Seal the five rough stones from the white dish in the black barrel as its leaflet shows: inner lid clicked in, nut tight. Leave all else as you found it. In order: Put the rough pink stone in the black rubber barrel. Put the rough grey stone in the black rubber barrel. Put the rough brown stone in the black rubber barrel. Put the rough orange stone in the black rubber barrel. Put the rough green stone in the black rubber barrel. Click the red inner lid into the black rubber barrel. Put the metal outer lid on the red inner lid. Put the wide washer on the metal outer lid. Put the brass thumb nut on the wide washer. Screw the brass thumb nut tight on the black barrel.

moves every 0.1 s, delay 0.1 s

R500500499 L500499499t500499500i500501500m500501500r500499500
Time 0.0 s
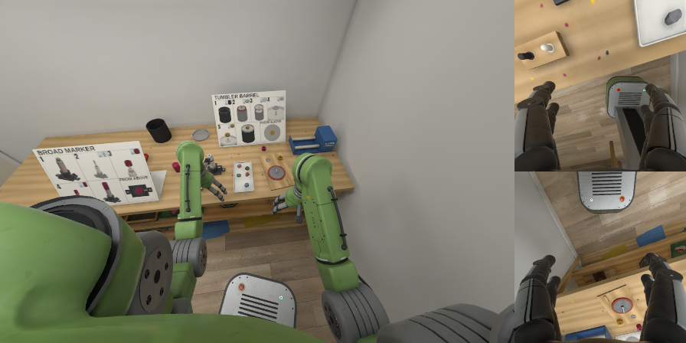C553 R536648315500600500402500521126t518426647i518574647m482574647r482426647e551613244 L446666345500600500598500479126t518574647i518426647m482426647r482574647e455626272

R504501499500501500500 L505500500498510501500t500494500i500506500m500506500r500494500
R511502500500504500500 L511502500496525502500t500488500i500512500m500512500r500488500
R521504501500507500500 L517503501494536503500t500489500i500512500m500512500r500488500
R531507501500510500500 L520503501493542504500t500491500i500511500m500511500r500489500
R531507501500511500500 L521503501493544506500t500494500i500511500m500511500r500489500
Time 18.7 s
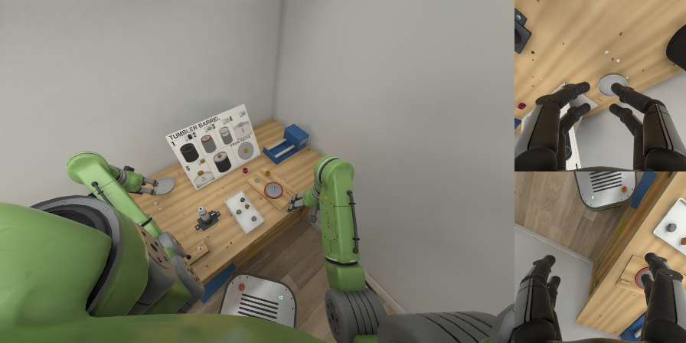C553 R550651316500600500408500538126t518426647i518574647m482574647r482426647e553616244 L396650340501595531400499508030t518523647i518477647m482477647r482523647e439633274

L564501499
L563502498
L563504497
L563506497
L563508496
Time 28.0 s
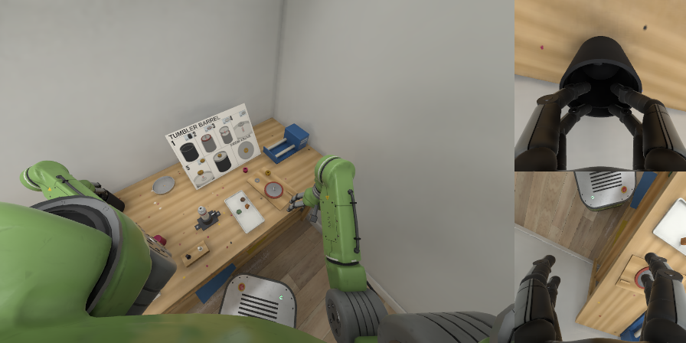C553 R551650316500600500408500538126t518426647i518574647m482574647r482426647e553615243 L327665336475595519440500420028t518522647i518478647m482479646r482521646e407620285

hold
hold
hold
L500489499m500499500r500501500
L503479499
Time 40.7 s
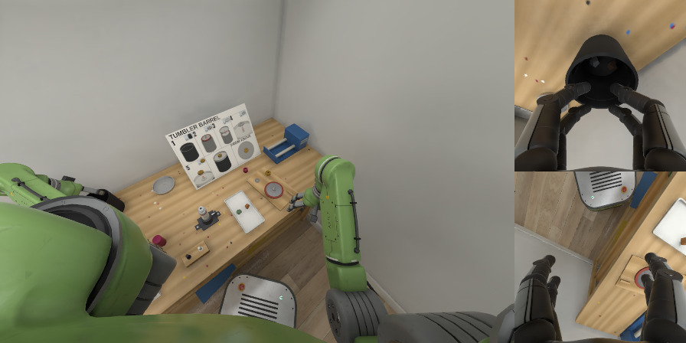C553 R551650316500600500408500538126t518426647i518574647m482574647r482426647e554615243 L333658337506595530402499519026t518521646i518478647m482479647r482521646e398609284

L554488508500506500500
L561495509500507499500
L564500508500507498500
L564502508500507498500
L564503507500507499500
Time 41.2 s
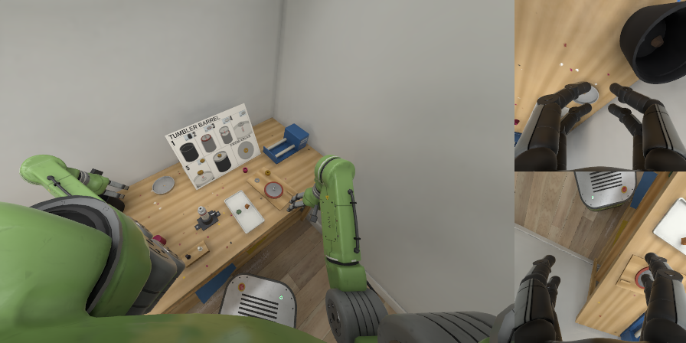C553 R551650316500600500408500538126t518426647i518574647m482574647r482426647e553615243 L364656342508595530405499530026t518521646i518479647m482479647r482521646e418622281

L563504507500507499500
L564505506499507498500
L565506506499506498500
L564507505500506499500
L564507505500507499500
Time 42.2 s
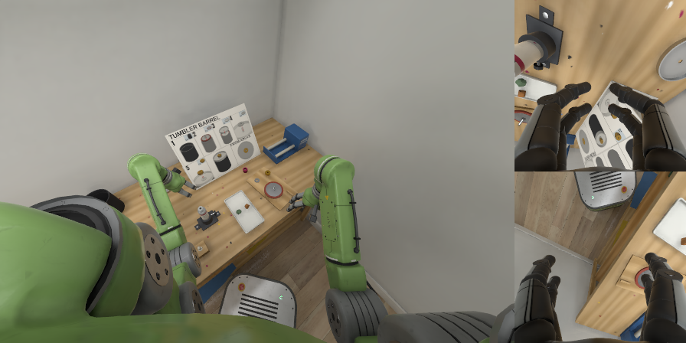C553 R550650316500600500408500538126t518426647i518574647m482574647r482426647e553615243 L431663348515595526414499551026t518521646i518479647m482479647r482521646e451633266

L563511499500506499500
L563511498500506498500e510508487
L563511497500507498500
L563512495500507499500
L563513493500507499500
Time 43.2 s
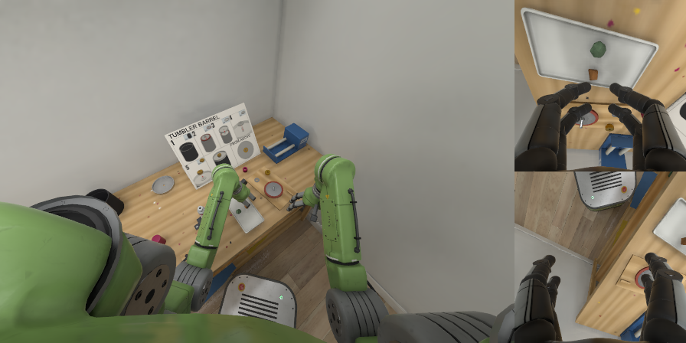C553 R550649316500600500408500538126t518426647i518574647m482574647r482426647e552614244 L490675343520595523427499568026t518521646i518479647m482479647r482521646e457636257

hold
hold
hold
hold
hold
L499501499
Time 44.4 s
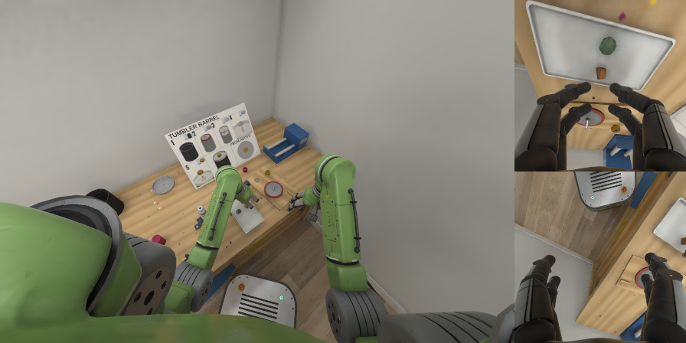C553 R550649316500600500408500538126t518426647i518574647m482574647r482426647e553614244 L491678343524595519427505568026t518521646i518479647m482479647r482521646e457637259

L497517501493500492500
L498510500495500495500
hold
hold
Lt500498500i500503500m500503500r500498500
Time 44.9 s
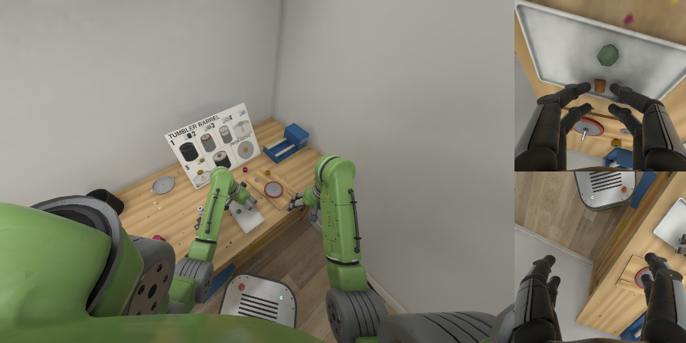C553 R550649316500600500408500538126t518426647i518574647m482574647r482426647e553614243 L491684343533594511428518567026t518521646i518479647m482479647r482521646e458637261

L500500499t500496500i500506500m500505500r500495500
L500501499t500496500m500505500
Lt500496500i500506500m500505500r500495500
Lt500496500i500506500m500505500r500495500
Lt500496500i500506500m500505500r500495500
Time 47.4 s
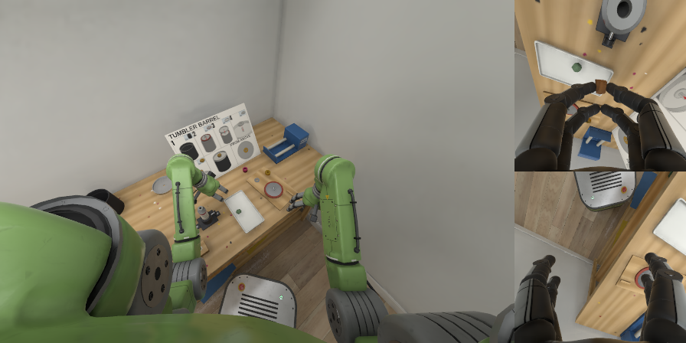C553 R550650316500600500408500538126t518426647i518574647m482574647r482426647e553615244 L456661342528594519418514556012t518515647i518487647m482493645r482508645e455631261

L442485497501494503500
L442485496500494502500
L441486496500494502500
L441488497501494502500
L441489498501494503500
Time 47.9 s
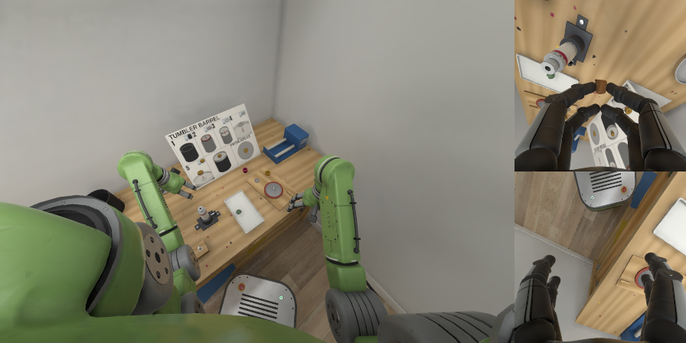C553 R550650316500600500408500538126t518426647i518574647m482574647r482426647e553615244 L425653340524594523412511547012t518515647i518487647m482493645r482508645e448625267

L441490497501493503500
L440491497501493503500
L440493497501494503500
L440494497500494503500i500506498
L440495497500493502500
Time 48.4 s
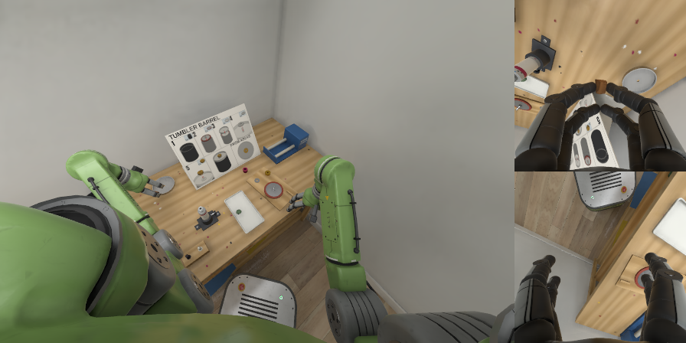C553 R550650316500600500408500538126t518426647i518574647m482574647r482426647e553615243 L393650339518595526407507537012t518515647i518487647m482493645r482508645e434621275

L441497497501493503500
L441498496501494503500
L441500496501494503500
L441502497501493503500
L441504497501493503500
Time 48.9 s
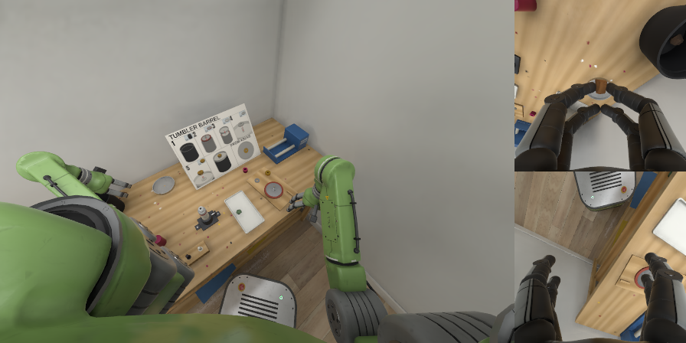C553 R551650316500600500408500538126t518426647i518574647m482574647r482426647e553615243 L361650338513595528404505526012t518515647i518487647m482493645r482508645e414616281

L441506497501493504500
L443509497501493504500
L448511497501494504500
L459510497501495503500
L472508497500496503500
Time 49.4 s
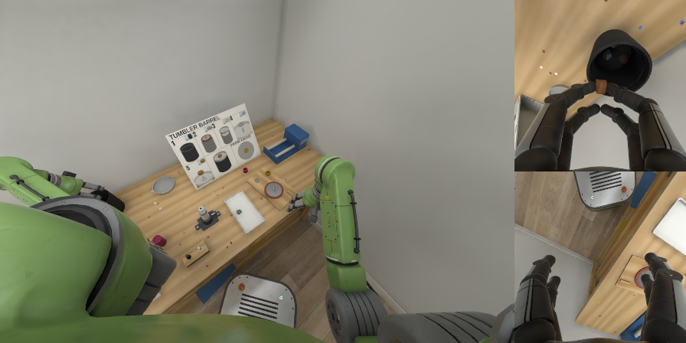C553 R551650316500600500408500538126t518426647i518574647m482574647r482426647e553615243 L333655337507595530401502516012t518515647i518487647m482493645r482508645e397608284

L487504498
L497500499
hold
hold
hold
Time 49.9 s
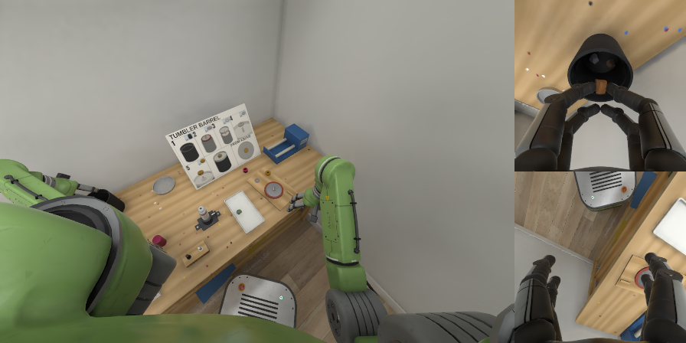C553 R551650316500600500408500538126t518426647i518574647m482574647r482426647e553615243 L329657337504595530401500514012t518515647i518487647m482493645r482508645e395607284

hold
L500507499
L501514499
L501517499
L501516499i500505499
L501511498t500499500i500502500
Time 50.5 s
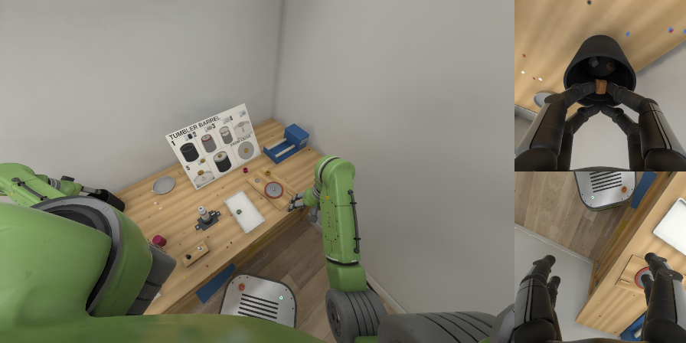C553 R551650316500600500408500538126t518426647i518574647m482574647r482426647e553615243 L329663337505595530401500514012t518515647i518487647m482493645r482508645e395608284

L501505499t500501500i500499500m500499500r500501500
L501501499t500502500m500498500r500502500
Lt500502499i500498499m500497500r500503500
Lt500502499i500498499m500497500r500503500
Lt500505500i500494500m500492501r500507501
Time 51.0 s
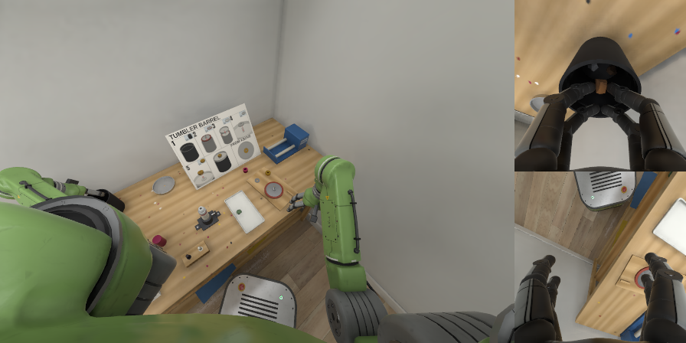C553 R551650316500600500408500538126t518426647i518574647m482574647r482426647e553615243 L329666337504595530401500514016t518517647i518485647m482491645r482510645e396609284

Lt500505500i500493500m500489501r500509501
Lm500490501r500509501
Lm500493501r500506501
Li500499500
hold
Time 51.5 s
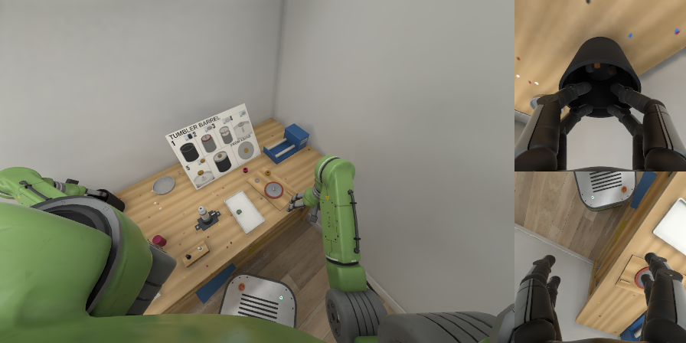C553 R551650316500600500408500538126t518426647i518574647m482574647r482426647e553615243 L329666337504595530401500514028t518522646i518478647m482479647r482521646e396609284

L501498498r500501500
hold
L501498499
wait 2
L501489499t500501500i500499500m500499500r500501500
L504480499501499500500
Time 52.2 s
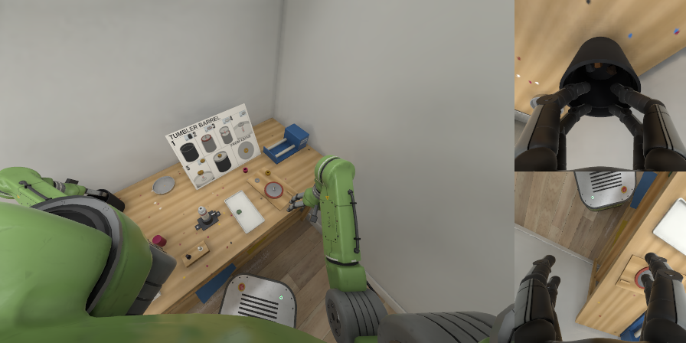C553 R551650316500600500408500538126t518426647i518574647m482574647r482426647e553615243 L329664337504595530401500514028t518522646i518478647m482478647r482522646e396609284

L518479503501495500500m500499500
L534483508500491500500m500499500
L548487513500487500500
L557491514500485499500
L561496514500484499500
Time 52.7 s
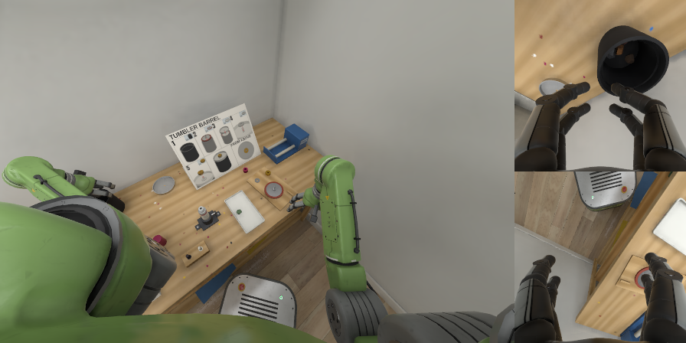C553 R551650316500600500408500538126t518426647i518574647m482574647r482426647e553615243 L348656342497595531400499495030t518523646i518477647m482477647r482523646e412619283

L560497513500484499500
L560499511500484498500
L560500510500484498500
L561501509500484499500
L561502508500484499500
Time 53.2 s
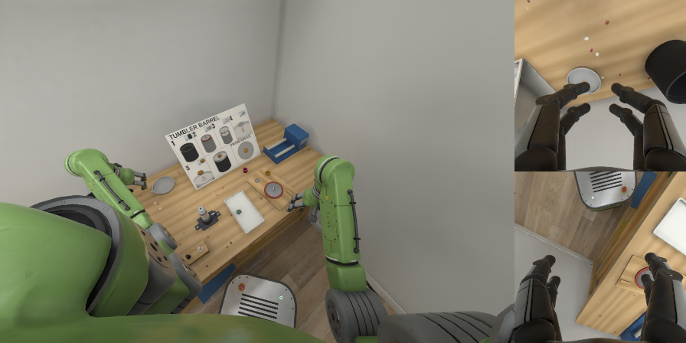C553 R551650316500600500408500538126t518426647i518574647m482574647r482426647e553615243 L379655348488595529406499466030t518523646i518477647m482477647r482523646e434627278

L562503507500484499500e532509488
L561504506500484499500e528508488
L561505504500484499500e526506487
L561506502500484499500
L561507500500484499500
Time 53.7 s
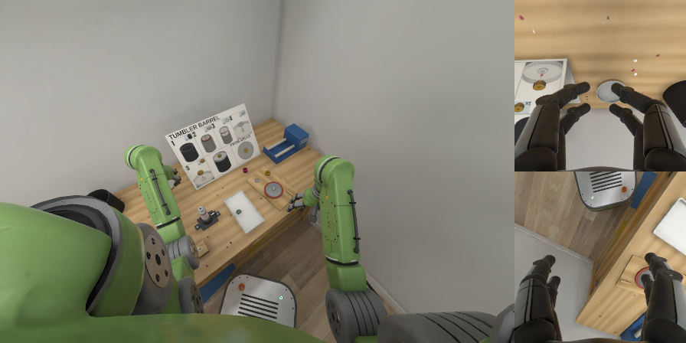C553 R550650316500600500408500538126t518426647i518574647m482574647r482426647e553615243 L411658351480595525421499439030t518523646i518477647m482477647r482523646e450631271

L561508498500484499500
L560510495500484499500
L560512493500484499500
L559514490500484499500
L558515487500484498500
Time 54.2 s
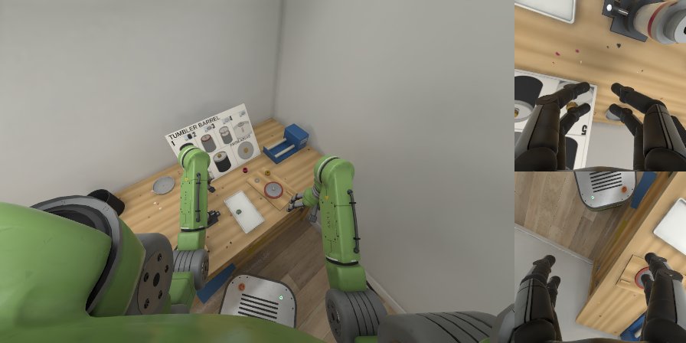C553 R550650316500600500408500538126t518426647i518574647m482574647r482426647e553615243 L443663349473595518442499418030t518523646i518477647m482477647r482523646e457630265

L556517483500484499500
L554519479500484499500e506499495
L551520476500484499500e505501495
L545520474500485499500e504499496
Re500501500 L534518477499488499500e502497496
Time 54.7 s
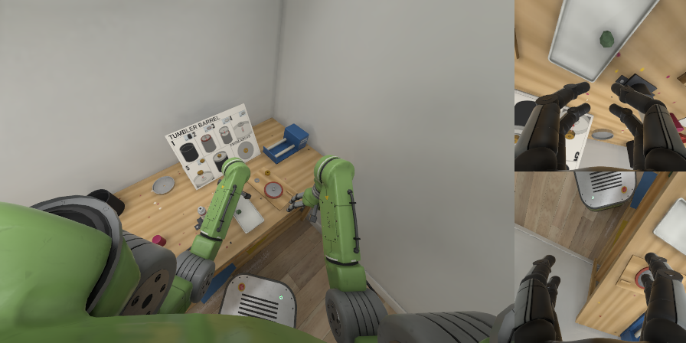C553 R550651316500600500408500538126t518426647i518574647m482574647r482426647e553615243 L470673338469595510469500405030t518523646i518477647m482477647r482523646e460629262

L521513484499492499500
L510506491
L503502496500499499500
hold
L500500499
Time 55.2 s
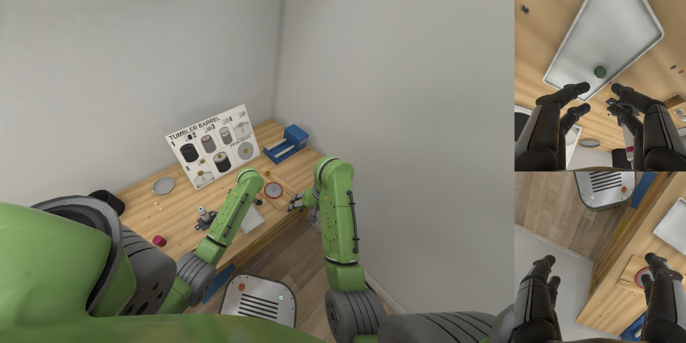C553 R550651316500600500408500538126t518426647i518574647m482574647r482426647e553616244 L476677334469595508476500403030t518523646i518477647m482477647r482523646e460629261

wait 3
L499500500
hold
hold
L500500499
hold
L500505499t500498499i500504499m500503499r500497499
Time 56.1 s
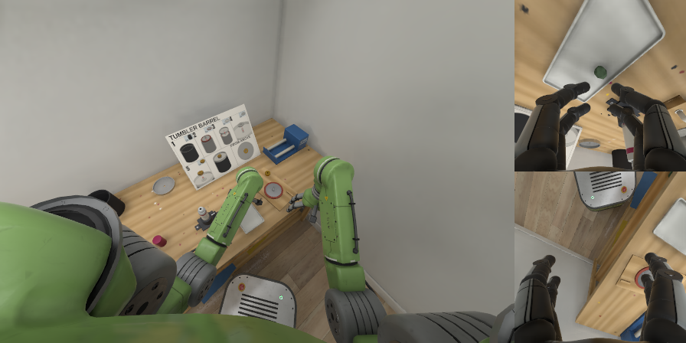C553 R550651316500600500408500538126t518426647i518574647m482574647r482426647e553616244 L476678334470595508476500403030t518523646i518477647m482477647r482523646e460629261

L500514500t500496499i500507498m500507498r500494499
L500520500t500499500i500503500m500503500r500498500
L500520499i500498501m500499501r500502501
L500515499t500497501i500502501m500502501r500498501
L500508499i500504500m500504500r500496500
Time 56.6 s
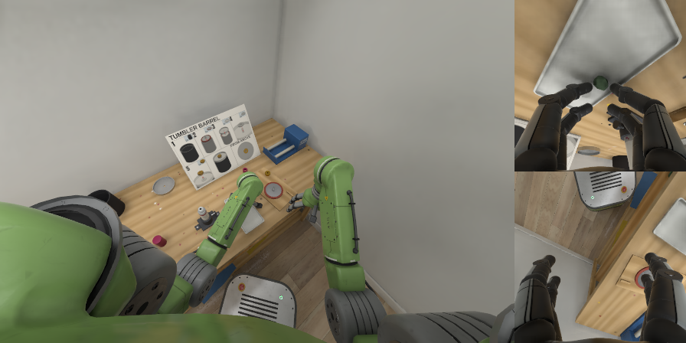C553 R550651316500600500408500538126t518426647i518574647m482574647r482426647e553616243 L476686334469595507476499403025t518521646i518480647m482480647r482520646e460632261

L500503499t500496500i500505500m500505500r500495500
Lt501500500i500501500m500505500r500495500
Lt500499500m500501500r500498500
Lt500496498i500506498m500504498r500496498
Lt500495498i500507498m500504498
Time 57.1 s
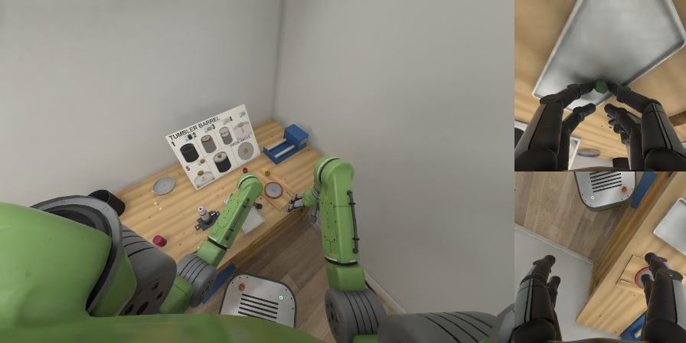C553 R550651316500600500408500538126t518426647i518574647m482574647r482426647e553616244 L476687334470595508476500403020t518518647i518482647m482486646r482514646e460632261

Lr500497498
Lt500496499
Lr500499500
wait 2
L498493501
L495484505
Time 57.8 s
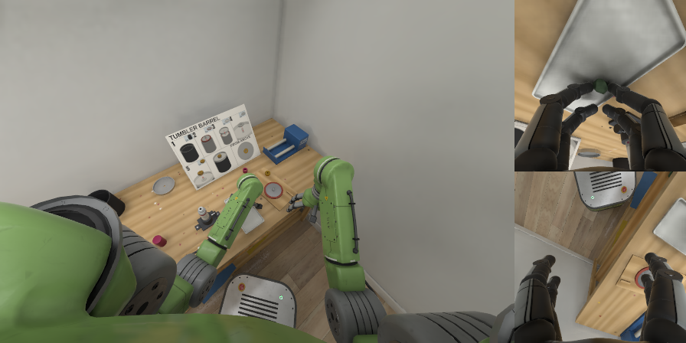C553 R550651316500600500408500538126t518426647i518574647m482574647r482426647e553616244 L476686334470595508476500403019t518518646i518483646m482489645r482511645e460632261

L486475514
L473472520
L460472520
L451475517
L446478512
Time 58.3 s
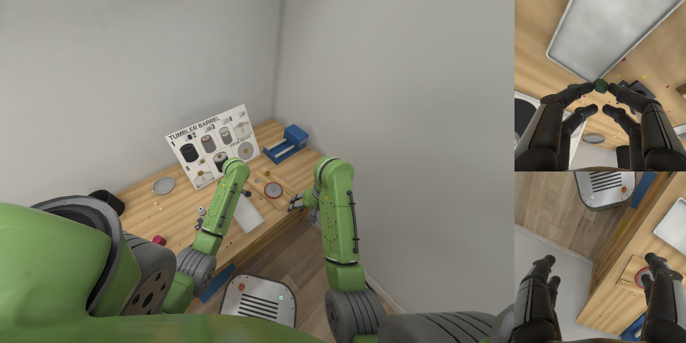C553 R550651316500600500408500538126t518426647i518574647m482574647r482426647e552616243 L459673343470595507476500403019t518518646i518483646m482489645r482511645e459628266

L443480509
L442482506e492503507
L442483504
L442485503
L441486502
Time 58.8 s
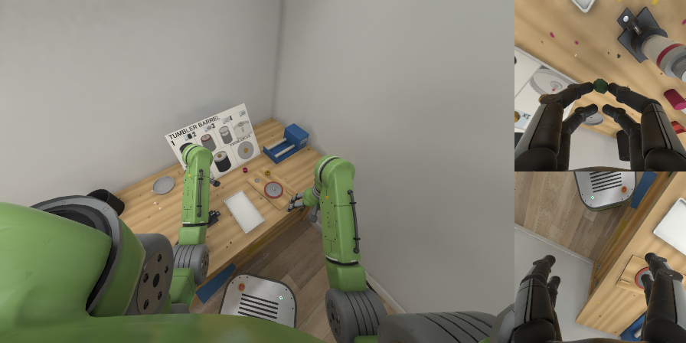C553 R550650316500600500408500538126t518426647i518574647m482574647r482426647e553615244 L428662347471595507475500403019t518518646i518483646m482489645r482511645e455627270

L441488500
L441489499
L441490498
L441490498
L441491497
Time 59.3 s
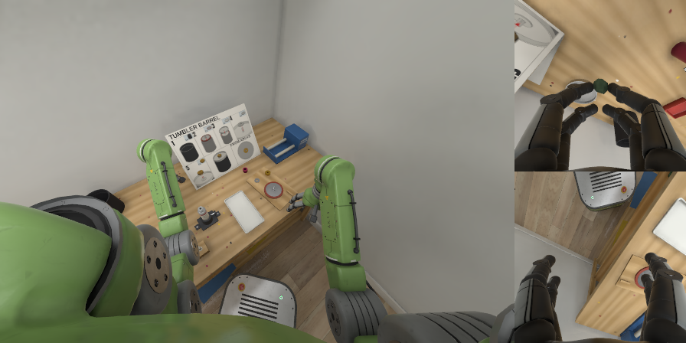C553 R550650316500600500408500538126t518426647i518574647m482574647r482426647e553615243 L397657347471595507476500403019t518518646i518483646m482489645r482511645e446626277

Re500499500 L440492495e474498516
L441494494
L441494493
L441495492
L441497490
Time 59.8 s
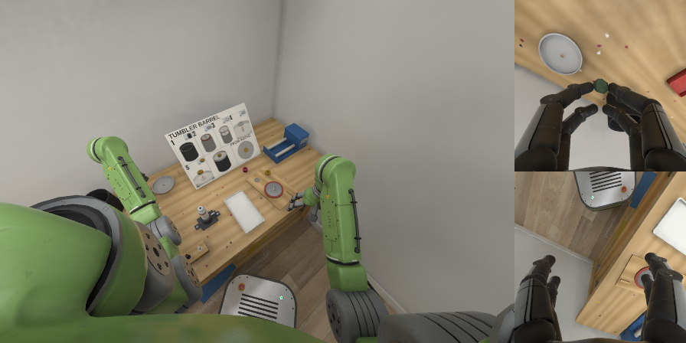C553 R550649316500600500408500538126t518426647i518574647m482574647r482426647e553614243 L364654344471595507476500403019t518518646i518483646m482489645r482511645e430621285

L441498489
L442500488
L443502486
L447504486
L460503488
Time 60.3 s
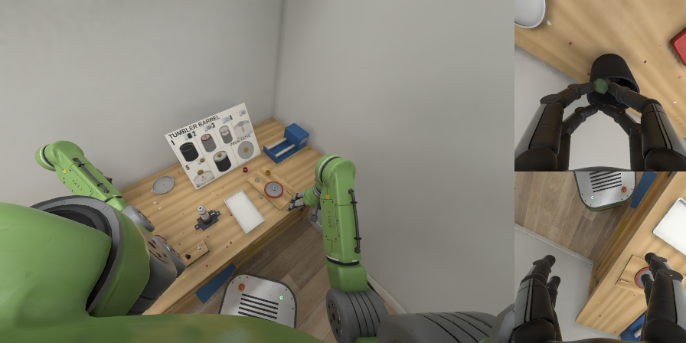C553 R551649316500600500408500538126t518426647i518574647m482574647r482426647e553614243 L334655337471595507476500403019t518518646i518483646m482489645r482511645e412614288

L474503491
L488501494
hold
hold
hold
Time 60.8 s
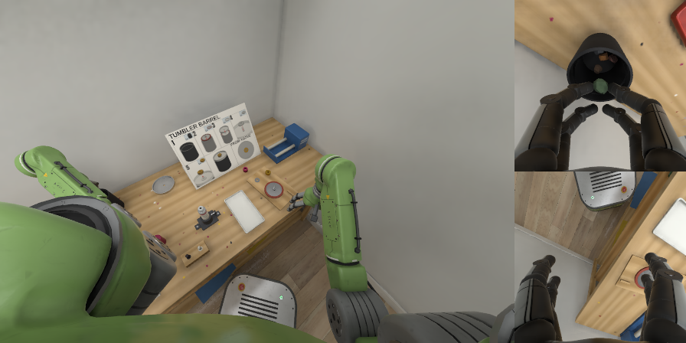C553 R551649316500600500408500538126t518426647i518574647m482574647r482426647e553614243 L326656335470595507476500403019t518518646i518483646m482489645r482511645e408612288

hold
hold
L501507499
L501514499
L501517499
L501516500t500497499i501505498
